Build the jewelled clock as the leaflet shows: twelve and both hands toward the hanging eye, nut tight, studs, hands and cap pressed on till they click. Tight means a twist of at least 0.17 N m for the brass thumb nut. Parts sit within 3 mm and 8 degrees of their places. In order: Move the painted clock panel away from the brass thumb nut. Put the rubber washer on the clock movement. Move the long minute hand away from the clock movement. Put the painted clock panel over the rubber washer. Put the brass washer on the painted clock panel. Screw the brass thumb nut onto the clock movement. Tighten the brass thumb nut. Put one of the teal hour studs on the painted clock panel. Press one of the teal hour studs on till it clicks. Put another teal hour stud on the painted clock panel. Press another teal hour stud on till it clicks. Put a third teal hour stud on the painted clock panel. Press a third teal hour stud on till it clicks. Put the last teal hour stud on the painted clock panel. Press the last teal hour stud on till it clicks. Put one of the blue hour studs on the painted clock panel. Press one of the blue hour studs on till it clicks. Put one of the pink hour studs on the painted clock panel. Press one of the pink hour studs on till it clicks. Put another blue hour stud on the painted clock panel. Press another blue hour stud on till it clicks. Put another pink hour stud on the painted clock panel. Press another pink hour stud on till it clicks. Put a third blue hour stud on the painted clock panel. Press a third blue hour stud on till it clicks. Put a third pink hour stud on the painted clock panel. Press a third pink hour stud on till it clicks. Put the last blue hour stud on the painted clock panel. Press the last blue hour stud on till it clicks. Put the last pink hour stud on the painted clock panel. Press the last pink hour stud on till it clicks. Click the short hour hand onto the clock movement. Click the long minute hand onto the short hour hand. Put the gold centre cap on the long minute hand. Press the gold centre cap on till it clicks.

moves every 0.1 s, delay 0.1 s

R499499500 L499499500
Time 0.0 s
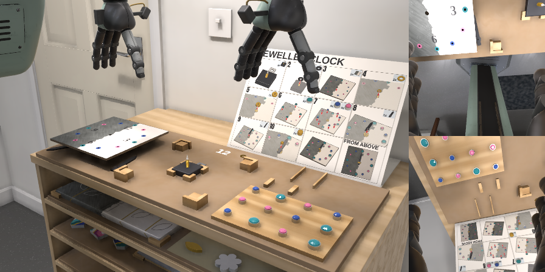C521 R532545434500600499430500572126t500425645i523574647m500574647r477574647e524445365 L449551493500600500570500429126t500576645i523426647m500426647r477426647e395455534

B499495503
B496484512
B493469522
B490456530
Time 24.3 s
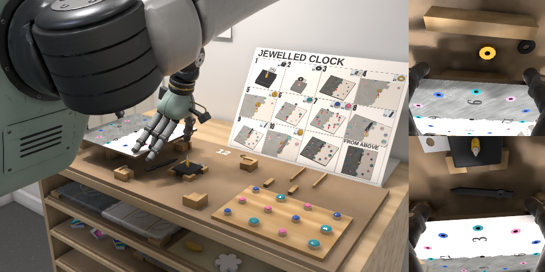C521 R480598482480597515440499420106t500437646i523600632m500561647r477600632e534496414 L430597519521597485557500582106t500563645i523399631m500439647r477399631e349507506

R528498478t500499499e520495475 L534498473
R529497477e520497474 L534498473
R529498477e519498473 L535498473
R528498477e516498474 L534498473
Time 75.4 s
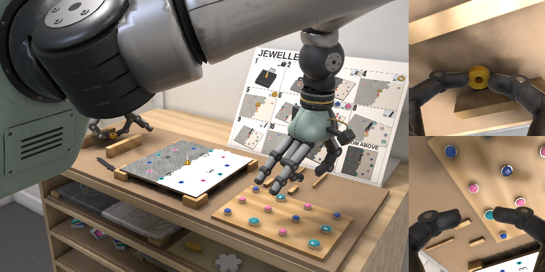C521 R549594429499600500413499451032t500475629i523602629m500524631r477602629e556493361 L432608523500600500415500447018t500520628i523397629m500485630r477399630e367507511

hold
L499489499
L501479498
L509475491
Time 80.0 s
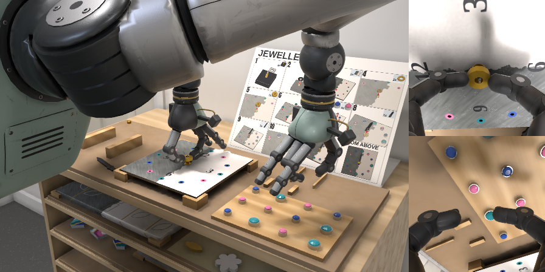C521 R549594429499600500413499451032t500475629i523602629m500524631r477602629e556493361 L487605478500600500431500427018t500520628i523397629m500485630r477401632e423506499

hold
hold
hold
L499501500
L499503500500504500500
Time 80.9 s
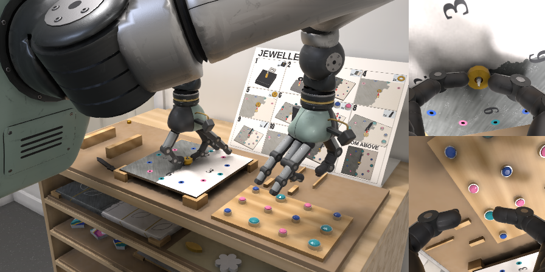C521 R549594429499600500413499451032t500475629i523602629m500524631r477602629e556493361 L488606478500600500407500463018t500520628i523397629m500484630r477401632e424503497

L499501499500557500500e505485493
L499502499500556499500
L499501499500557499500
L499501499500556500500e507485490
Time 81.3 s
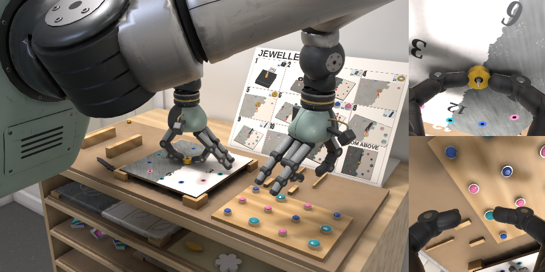C521 R549594429499600500413499451032t500475629i523602629m500524631r477602629e556493361 L488606478500600500411500545018t500520628i523397629m500484630r477401632e426497495

L498501499500556500500
L498501499500556500500
L498501499500556500500
L498501499500557500500
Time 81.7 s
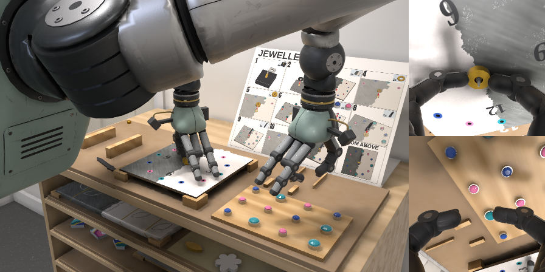C521 R549594429499600500413499451032t500475629i523602629m500524631r477602629e556493361 L488606477500600500474500597018t500520628i523397629m500484630r477401632e428490490

L498501499500556499500e504495495
L498501499500556499500e501501500
L497501500500556500500e501502500
L497501500500557500500e501502500
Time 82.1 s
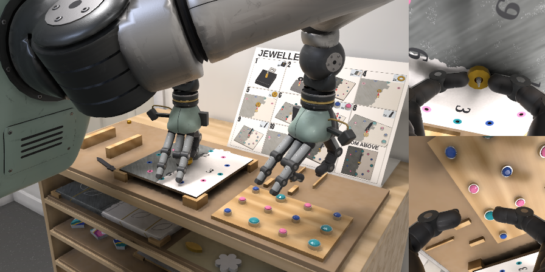C521 R549594429499600500413499451032t500475629i523602629m500524631r477602629e556493361 L487606477500600500554500584018t500520628i523397629m500484630r477401632e428488490

L498501500500557500500e501503500
L498501500500555500500e501504501
L498501500500556499500e500502501
L498501500500557499500e500504502
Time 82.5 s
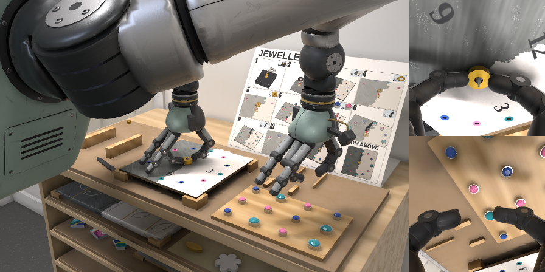C521 R549594429499600500413499451032t500475629i523602629m500524631r477602629e556493361 L487606477500600500599500516018t500520628i523397629m500484630r477401632e428488490

L498501501500556500500e501502500
L498501501500556500500e502503500
L498501501500556499500e502501499
L499501501500556499500e501502500
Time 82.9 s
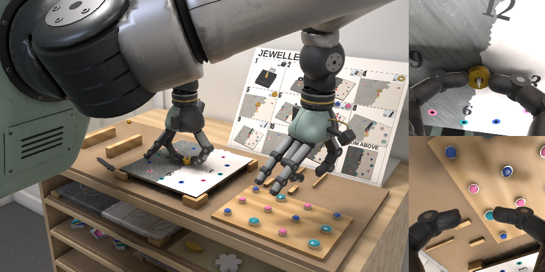C521 R549594429499600500413499451032t500475629i523602629m500524631r477602629e556493361 L487606478500600500578500437018t500520628i523397629m500484630r477401632e428488490

L499501500500557500500e502503500
L499501500500555500500e503501498
L499501500500557499500
L499501500500552499500
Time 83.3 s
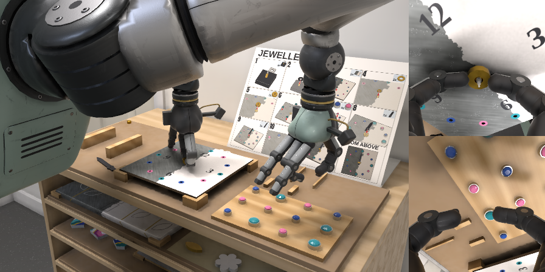C521 R549594429499600500413499451032t500475629i523602629m500524631r477602629e556493361 L487606478500600500504500400018t500520628i523397629m500484630r477401632e429487489

L499501500500532500500
L498501500500511500500
hold
hold
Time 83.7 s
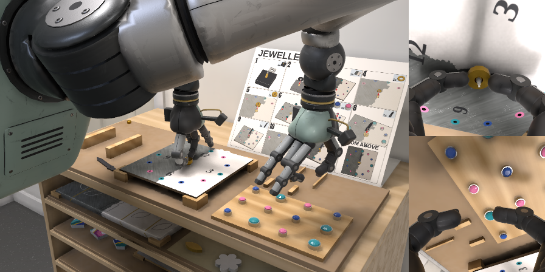C521 R549594429499600500413499451032t500475629i523602629m500524631r477602629e556493361 L487606478500600500466500406018t500520628i523397629m500484630r477401632e430485487

Lt500494497m500511495r500498498
L498501500500501500500t500499500m500501500r500499500
Lt500501500m500499500
L498500500500500500500t500501500r500499499
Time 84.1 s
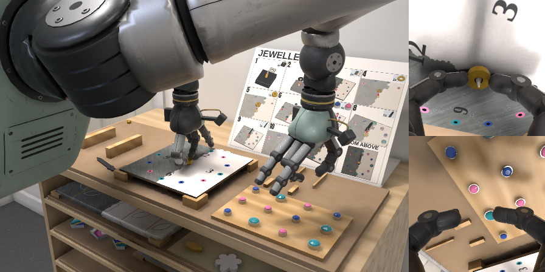C521 R549594429499600500413499451032t500475629i523602629m500524631r477602629e556493361 L487606478500600500465500406021t500521628i523397629m500483631r477401632e430485487

L498494500t500501500r500501501
L498486500t500501500m500499500r500502502
L499482500t500505500m500495500r500500501
L498484500m500493500r500498498
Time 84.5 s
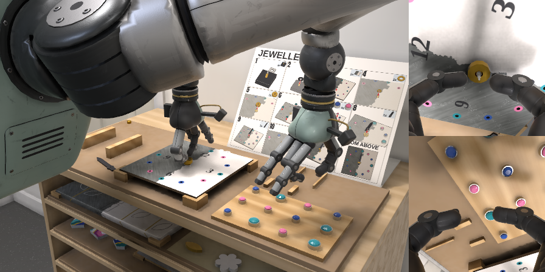C521 R549594429499600500413499451032t500475629i523602629m500524631r477602629e556493361 L487602478500600500465500406024t500523628i523397629m500481631r477402633e428482486

L498490499t500503501r500497497
Lr500496497
hold
hold
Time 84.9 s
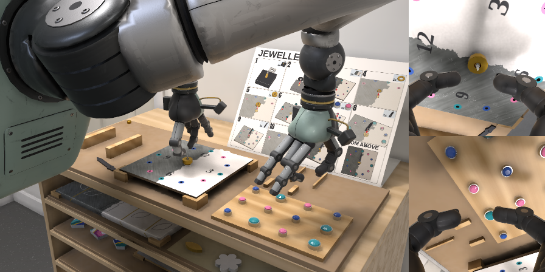C521 R549594429499600500413499451032t500475629i523602629m500524631r477602629e556493361 L487599478500600500465500406033t500526629i523397629m500476631r477399631e427480486

hold
L499499500t500506506m500494506
Lt500519515m500479515
Lt500535517i500501500m500462516
Lt500539510m500459508
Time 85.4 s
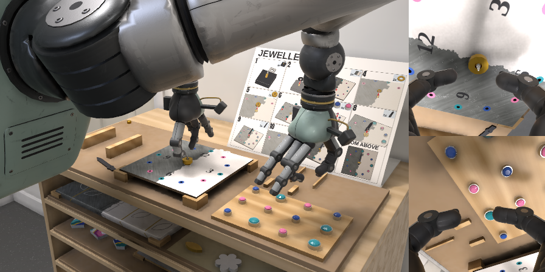C521 R549594429499600500413499451032t500475629i523602629m500524631r477602629e556493361 L487599478500600500465500406047t500533636i523397629m500468638r477398630e427480486

Lt500528503m500473501
Lt500519498i500499500m500487498
Li500501501m500496499
Li500500501
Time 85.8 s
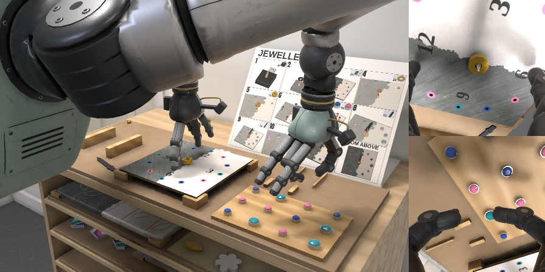C521 R549594429499600500413499451032t500475629i523602629m500524631r477602629e556493361 L487599478500600500465500406126t500573646i523397628m500427647r477398630e427480486

L498500500500496500500t500499500m500502500
L498499500500475500500t500494500m500506500
L499499500500453500500t500491500m500509500
L499499500500445500500t500490500m500510500
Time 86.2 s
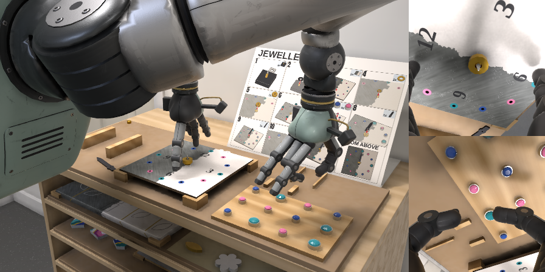C521 R549594429499600500413499451032t500475629i523602629m500524631r477602629e556493361 L487599478500600500481500402125t500573645i523397629m500430647r477398630e427482487

L498500499500443500500t500490500m500510500
L498499499500441500500t500492500m500510500
L498499499500443500500t500493500m500511500
L499499499500442501500t500494499m500511500e499514507
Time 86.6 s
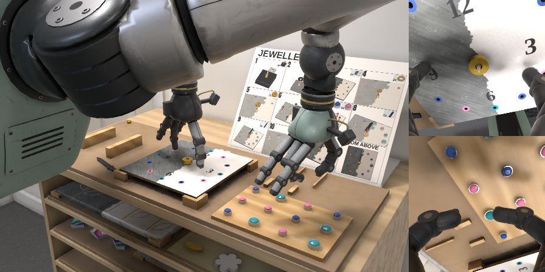C521 R549594429499600500413499451032t500475629i523602629m500524631r477602629e556493361 L487599478500600500571500429098t500560646i523397629m500444647r477398630e424490494

L499500499500442501500t500494499m500511500
L499499499500442500500t500493499m500511500
L498499499500442500500t500492500m500512500
L498499500500443500500t500491500m500512500e498513505
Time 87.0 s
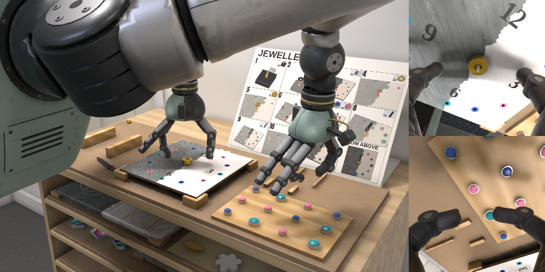C521 R549594429499600500413499451032t500475629i523602629m500524631r477602629e556493361 L487599478500600500600500509078t500553645i523397629m500458647r477398630e422497497

L499500499500443500500t500491500m500512500
L500499499500441500500t500491500m500511500e502509501
L499499499500442500500t500491500m500506500e502501499
L500499499500442500500t500491500m500505500e502500499
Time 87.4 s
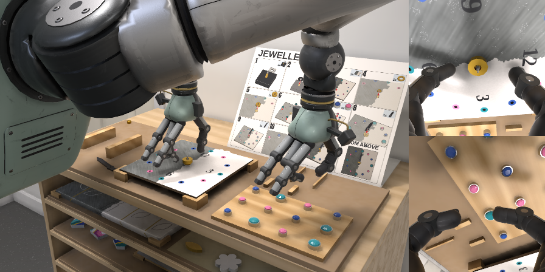C521 R549594429499600500413499451032t500475629i523602629m500524631r477602629e556493361 L487599478500600500556500583055t500543645i523397629m500471647r477398629e422500498

L499499499500442500500t500490500m500504500e502501499
L499500500500442500500t500489500e502501499
L499500500499442500500t500488500m500502500e501499499
L499499500499443500500t500492498i500502501m500513496r500502501e503500498
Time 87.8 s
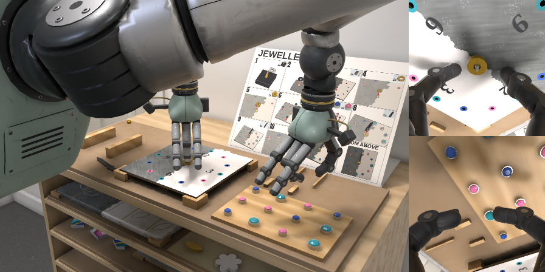C521 R549594429499600500413499451032t500475629i523602629m500524631r477602629e556493361 L487599478500600501473499596039t500532645i523397629m500476647r477398629e422500498

L499499500500441500500t500499500i500500499m500501500r500500499e502501499
L499499500500441500500t500498500i500499499r500499499e502505500
L499499500499443500500t500498501e501502500
L499499500499443500500e501502500
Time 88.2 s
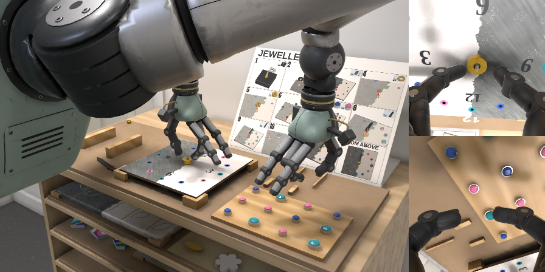C521 R549594429499600500413499451032t500475629i523602629m500524631r477602629e556493361 L488599478500600500408500539032t500527645i523397629m500478646r477398629e423500498

L498499500500443500500e501499499
L498499500500443500500t500499500
L499499500500446500500e500509502
L498503501500466500500
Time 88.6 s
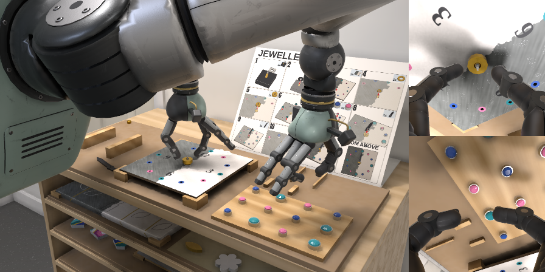C521 R549594429499600500413499451032t500475629i523602629m500524631r477602629e556493361 L488599478500600500410500456031t500525645i523397629m500477647r477397629e422502498

L499505500500487500500
L499506499
L499505499500500500500
L499503499
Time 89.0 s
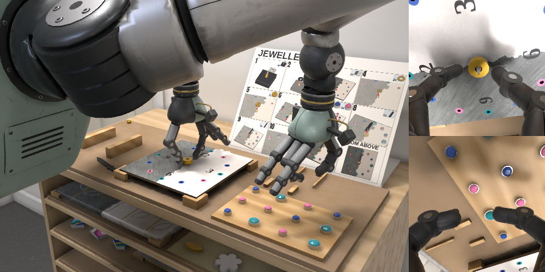C521 R549594429499600500413499451032t500475629i523602629m500524631r477602629e556493361 L488602478500600500421500438031t500525645i523397629m500477647r477397629e423504498

hold
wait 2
Lt500496500m500503500
Lt500494500m500505500
Lm500505500
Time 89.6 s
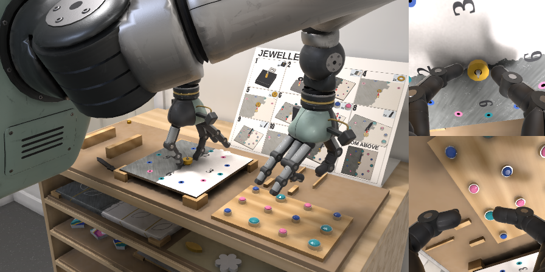C521 R549594429499600500413499451032t500475629i523602629m500524631r477602629e556493361 L488602478500600500421500438028t500524645i523397629m500478647r477397629e423504498

Lt500494500m500505500
Lt500500499m500505500
Lt500498499m500502499
Lt500493498i500503502m500508497r500502502
Lt500487496i500506505m500515494r500506505
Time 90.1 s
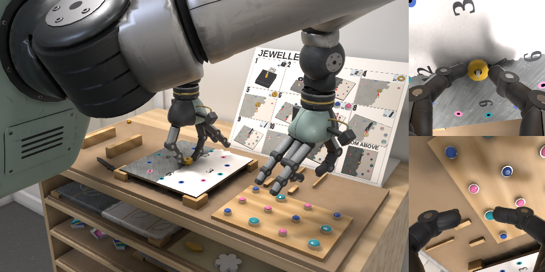C521 R549594429499600500413499451032t500475629i523602629m500524631r477602629e556493361 L488602478500600500421500438021t500521645i523398629m500483646r477398629e423504498

Lt500485494i500506505m500518492r500506505
Lt500486495i500506505r500506505
L499499500500513500500t500486495i500506505m500518492r500506505
L499499500500536500500i500507505r500507505
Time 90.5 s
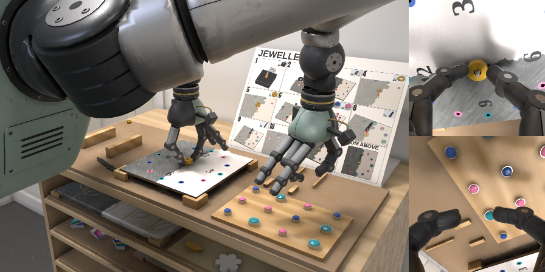C521 R549594429499600500413499451032t500475629i523602629m500524631r477602629e556493361 L488602478499600500417499445019t500520645i523405635m500484646r477405635e423504498

L499499500500552499500i500507504r500507505e503487495
L499499500500557499500i500507504r500507504
L499499500501559499500i500507504r500507504
L499499500500558499500i500507504r500506503e504485493
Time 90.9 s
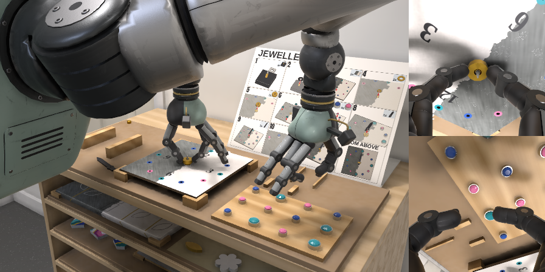C521 R549594429499600500413499451032t500475629i523602629m500524631r477602629e556493361 L488602478500600500403500524019t500520645i523414641m500484646r477414641e424498496

L499499500500559500500i500507504r500506503
L498499499500559500500i500506503r500505503
L498499499500559499500r500505502e505485491
L498499500500559499500
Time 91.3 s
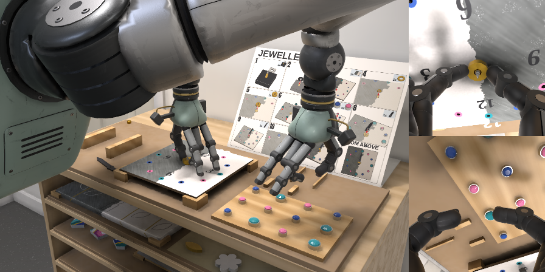C521 R549594429499600500413499451032t500475629i523602629m500524631r477602629e556493361 L487602478500600500458500591019t500520645i523421645m500484646r477420644e425491493

L498499500500557500500
L498499500500559500500e506485488
L498500500500558499500
L498499500500558499500
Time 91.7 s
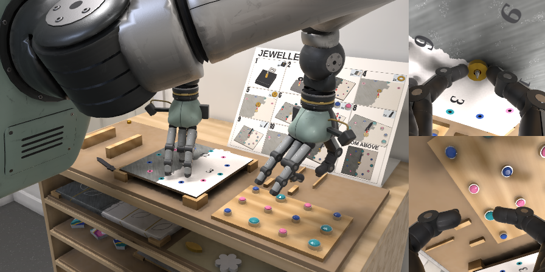C521 R549594429499600500413499451032t500475629i523602629m500524631r477602629e556493361 L487602478500600500542500591019t500520645i523422645m500483646r477422645e428485488

L498499500500559499500e508486485
L498500500500558500500
L498499500500557500500
L498499500500556499500e504496494
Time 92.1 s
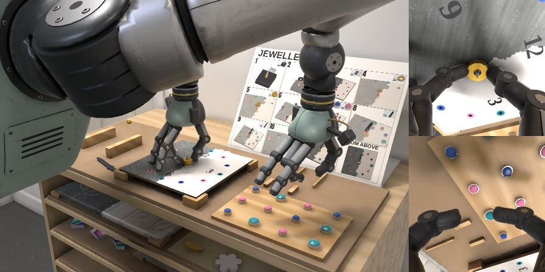C521 R549594429499600500413499451032t500475629i523602629m500524631r477602629e556493361 L487602478499600500597501524019t500520645i523422645m500483646r477422645e430478482

L498500500500555499500e501501500
L498500501500556499500e501502500
L498499500500555500500e501502500
L498499500500555500500e501504502
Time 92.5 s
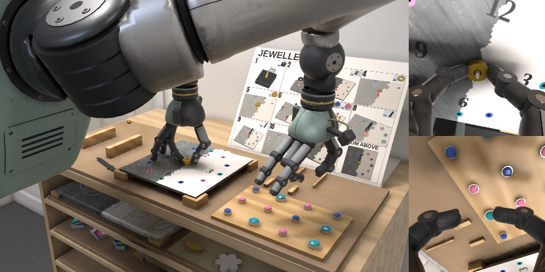C521 R549594429499600500413499451032t500475629i523602629m500524631r477602629e556493361 L487602478500600500583500445019t500520645i523422645m500484646r477422645e431478481

L499500501500556500500e501504502
L499500501500555499500e502501499
L498499500500556499500e501502500
L499499500500558499500
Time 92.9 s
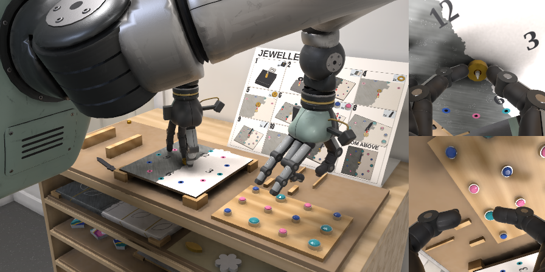C521 R549594429499600500413499451032t500475629i523602629m500524631r477602629e556493361 L487602478500600500513500401019t500520645i523422645m500483646r477422645e430478482

L499500500500552500500
L499499500500531500500
hold
L498500501
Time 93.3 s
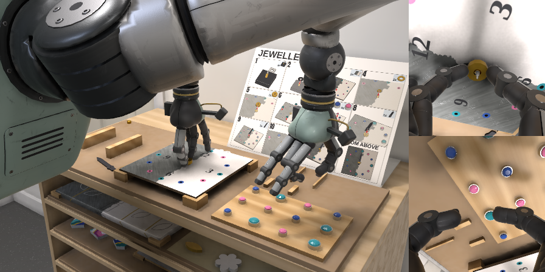C521 R549594429499600500413499451032t500475629i523602629m500524631r477602629e556493361 L488602478499600500465500406019t500520645i523422645m500483646r477422645e432476479

hold
Lt500490497m500513495
Lt500497499m500504499
L498499500501498500500t500501500m500499500
L499499500501494500500e498507508
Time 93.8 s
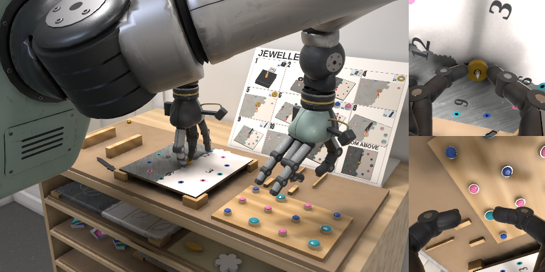C521 R549594429499600500413499451032t500475629i523602629m500524631r477602629e556493361 L488603478500600500465500406020t500521645i523422645m500483646r477422645e432476479

L499500500500487500500t500501500m500499500e495514516
L499500500499469500500e491522523
L499499500500452500500t500503500m500497500e488530528
L498499500500445500500t500504500m500497500
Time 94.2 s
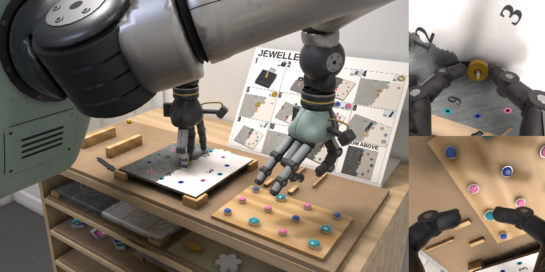C521 R549594429499600500413499451032t500475629i523602629m500524631r477602629e556493361 L487603478499600500500500400024t500522645i523422645m500481646r477422645e428485488

L498499500500444500500
L499499499500444500500t500501500i500496498m500498500r500495498
L499499498500443500500i500489494r500489494
L498499498500445501500i500486492r500484491
